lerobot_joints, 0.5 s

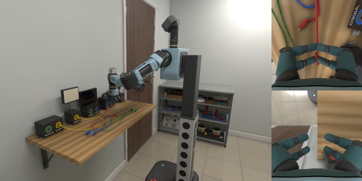R joints 80 35 -99 112 -104 79 168, 393 -81 101, 0 0 -100, -2 100 0, 33, tips 19 -25 109, 19 24 109, -19 25 109, -19 -25 109. L joints 33 59 -47 107 -118 88 42, 431 297 68, 0 0 -100, 100 7 0, 0, tips 19 5 109, 19 -6 109, -19 -9 107, -19 9 107. Torso joints 847. Base. Camera -341 1280 472, 49 -85 -22, -87 -50 0
{"right_j1.pos": 79.5, "right_j2.pos": 34.6, "right_j3.pos": -99.4, "right_j4.pos": 111.7, "right_j5.pos": -104.2, "right_j6.pos": 79.1, "right_j7.pos": 167.9, "right_grip.pos": 30, "right_thumb_x.pos": 18.6, "right_thumb_y.pos": -25.1, "right_thumb_z.pos": 109.3, "right_index_x.pos": 18.6, "right_index_y.pos": 24.3, "right_index_z.pos": 109.3, "right_middle_x.pos": -18.6, "right_middle_y.pos": 25.1, "right_middle_z.pos": 109.4, "right_ring_x.pos": -18.6, "right_ring_y.pos": -25.1, "right_ring_z.pos": 109.3, "left_j1.pos": 33.0, "left_j2.pos": 59.1, "left_j3.pos": -47.5, "left_j4.pos": 106.8, "left_j5.pos": -117.6, "left_j6.pos": 88.4, "left_j7.pos": 41.7, "left_grip.pos": 0, "left_thumb_x.pos": 18.6, "left_thumb_y.pos": 5.0, "left_thumb_z.pos": 108.8, "left_index_x.pos": 18.6, "left_index_y.pos": -5.6, "left_index_z.pos": 108.7, "left_middle_x.pos": -18.6, "left_middle_y.pos": -9.0, "left_middle_z.pos": 106.8, "left_ring_x.pos": -18.6, "left_ring_y.pos": 9.1, "left_ring_z.pos": 106.7, "t1.pos": 846.6, "forward.pos": 0.0, "left.pos": 0.0, "turn_left.pos": 0.0}

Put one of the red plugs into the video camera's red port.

{"right_j1.pos": 79.5, "right_j2.pos": 34.7, "right_j3.pos": -99.4, "right_j4.pos": 111.8, "right_j5.pos": -104.2, "right_j6.pos": 79.0, "right_j7.pos": 167.9, "right_grip.pos": 30, "right_thumb_x.pos": 18.6, "right_thumb_y.pos": -24.6, "right_thumb_z.pos": 109.7, "right_index_x.pos": 18.6, "right_index_y.pos": 24.9, "right_index_z.pos": 109.3, "right_middle_x.pos": -18.6, "right_middle_y.pos": 25.0, "right_middle_z.pos": 109.4, "right_ring_x.pos": -18.6, "right_ring_y.pos": -26.1, "right_ring_z.pos": 109.3, "left_j1.pos": 29.7, "left_j2.pos": 44.5, "left_j3.pos": -44.9, "left_j4.pos": 109.9, "left_j5.pos": -127.9, "left_j6.pos": 98.1, "left_j7.pos": 113.0, "left_grip.pos": 0, "left_thumb_x.pos": 18.6, "left_thumb_y.pos": -13.0, "left_thumb_z.pos": 89.7, "left_index_x.pos": 18.6, "left_index_y.pos": 17.6, "left_index_z.pos": 79.0, "left_middle_x.pos": -18.6, "left_middle_y.pos": 13.0, "left_middle_z.pos": 81.8, "left_ring_x.pos": -18.6, "left_ring_y.pos": -12.7, "left_ring_z.pos": 82.5, "t1.pos": 846.6, "forward.pos": 0.1, "left.pos": 0.2, "turn_left.pos": 0.0}
